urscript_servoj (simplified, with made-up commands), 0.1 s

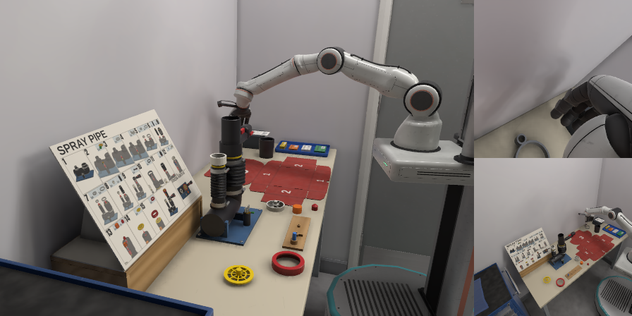R joints 22 65 53 -55 53 62, 783 -398 80, 0 0 -100, 28 -96 0, 109, tips 22 4 177, 30 135 178, 6 134 178, -17 135 173, -38 132 153. Torso joints 568. Base. Camera 563 1388 586, 11 -94 -32, -99 -12 1
servoj([0.3926, 1.1271, 0.9174, -0.9612, 0.9310, 1.0832])
rq_move(51)
set_thumb([0.022, 0.004, 0.177])
set_index([0.030, 0.135, 0.178])
set_middle([0.006, 0.134, 0.178])
set_ring([-0.017, 0.135, 0.173])
set_little([-0.038, 0.132, 0.153])
set_torso([0.568])
set_base([0.000, 0.000, 0.0000])

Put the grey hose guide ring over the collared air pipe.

servoj([0.3978, 1.1056, 0.9598, -0.9577, 0.8833, 1.0933])
rq_move(88)
set_thumb([0.022, 0.016, 0.177])
set_index([0.030, 0.125, 0.178])
set_middle([0.006, 0.122, 0.178])
set_ring([-0.017, 0.123, 0.173])
set_little([-0.039, 0.121, 0.155])
